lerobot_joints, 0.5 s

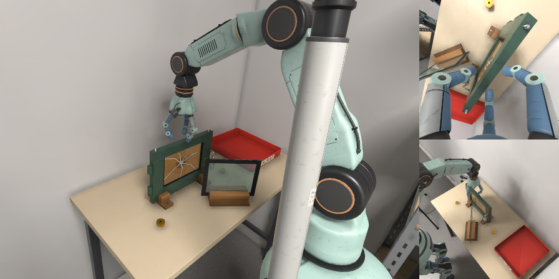R joints -19 22 92 -3 59 3, 476 168 1026, -1 0 -100, 95 31 -1, 54, tips 0 -35 147, 30 18 147, -30 17 147. Torso joints 274. Base. Camera -271 521 1450, 75 -47 -46, -48 -87 11
{"j1.pos": -19.3, "j2.pos": 21.9, "j3.pos": 92.3, "j4.pos": -2.7, "j5.pos": 58.6, "j6.pos": 2.6, "grip.pos": 38, "thumb_x.pos": 0.0, "thumb_y.pos": -34.9, "thumb_z.pos": 147.0, "index_x.pos": 29.9, "index_y.pos": 17.8, "index_z.pos": 146.9, "middle_x.pos": -30.0, "middle_y.pos": 17.5, "middle_z.pos": 146.5, "t1.pos": 274.2, "forward.pos": 0.0, "left.pos": 0.0, "turn_left.pos": 0.0}

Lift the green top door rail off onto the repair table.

{"j1.pos": -16.3, "j2.pos": 26.1, "j3.pos": 90.9, "j4.pos": -2.3, "j5.pos": 55.7, "j6.pos": 0.1, "grip.pos": 38, "thumb_x.pos": 0.0, "thumb_y.pos": -35.2, "thumb_z.pos": 147.0, "index_x.pos": 29.9, "index_y.pos": 18.0, "index_z.pos": 146.9, "middle_x.pos": -30.2, "middle_y.pos": 18.0, "middle_z.pos": 147.3, "t1.pos": 274.2, "forward.pos": 0.0, "left.pos": 0.0, "turn_left.pos": 0.0}
